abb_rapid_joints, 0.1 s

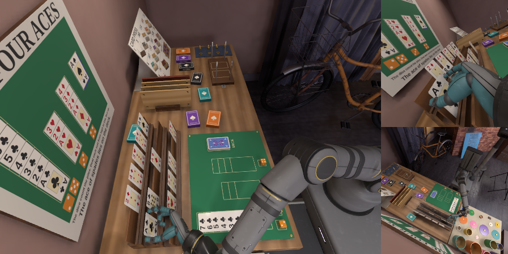R joints 2 61 37 78 53 -79 27, 691 83 932, 98 0 -21, 0 -100 0, 40, tips 13 3 105, 13 75 105, 5 37 62. Torso joints 494. Base. Camera 560 235 1524, 1 -64 -77, -100 4 -4
MoveAbsJ [1.6,60.8,37.3,78.4,53.4,-78.9,27.4], vmax, fine, tool0;
g_MoveTo 40.1;
Set_thumb [12.5,3.2,104.6];
Set_index [12.7,75.1,105.3];
Set_middle [5.2,36.6,62.2];
Set_torso [494.1];
Set_base [0.0,0.0,0.0];

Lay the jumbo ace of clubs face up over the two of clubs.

MoveAbsJ [0.4,63.6,36.6,73.0,52.9,-76.9,25.5], vmax, fine, tool0;
g_MoveTo 34.7;
Set_thumb [12.5,4.1,104.6];
Set_index [12.7,74.1,105.3];
Set_middle [5.2,36.5,61.6];
Set_base [0.2,0.2,0.0];
